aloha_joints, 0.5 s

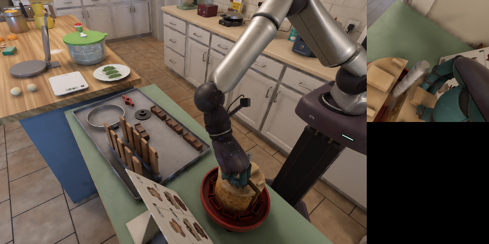R joints 45 55 44 85 1 60 -96, 532 -35 1052, -9 0 -100, 9 100 -1, 20, tips 14 30 124, 23 65 125, 5 65 125, -10 43 56, -22 41 51. Torso joints 830. Base. Camera 852 142 1536, -45 -60 -66, -82 58 4
[0.785, 0.961, 0.772, 1.483, 0.015, 1.044, -1.680, 0.21, 0.014, 0.030, 0.124, 0.023, 0.065, 0.125, 0.005, 0.065, 0.125, -0.010, 0.043, 0.056, -0.022, 0.041, 0.051, 0.830, 0.000, 0.000, 0.000]

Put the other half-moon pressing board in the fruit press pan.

[0.790, 0.980, 0.763, 1.503, 0.010, 1.010, -1.691, 0.06, 0.016, 0.054, 0.116, 0.022, 0.053, 0.121, 0.006, 0.054, 0.120, -0.011, 0.043, 0.056, -0.021, 0.041, 0.051, 0.830, 0.000, 0.000, 0.000]
